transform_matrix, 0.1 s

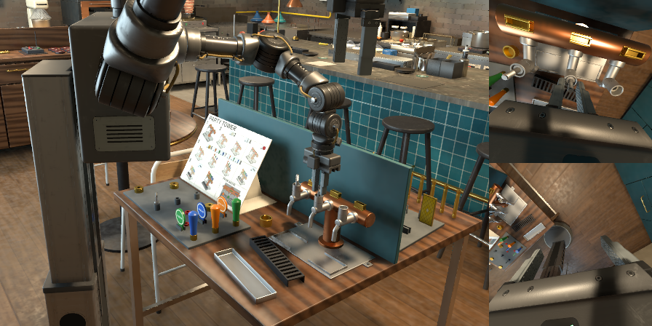R 436 -340 690, 0 0 -100, 0 -100 0, 110. L 575 182 218, 0 0 -100, 47 -88 0, 22. Base. Camera 140 -1113 817, 14 92 -36, 99 -15 2
right matrix: 1.000 0.000 0.000 0.436 0.000 -1.000 0.000 -0.340 0.000 0.000 -1.000 0.690; gripper: 0.110
left matrix: 0.882 0.472 0.002 0.575 0.472 -0.882 0.000 0.182 0.002 0.001 -1.000 0.218; gripper: 0.022
base: 0.000 0.000 0.000

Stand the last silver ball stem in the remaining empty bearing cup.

left matrix: 0.882 0.471 0.004 0.575 0.471 -0.882 0.001 0.182 0.004 0.001 -1.000 0.229
base: 0.000 0.000 -0.001
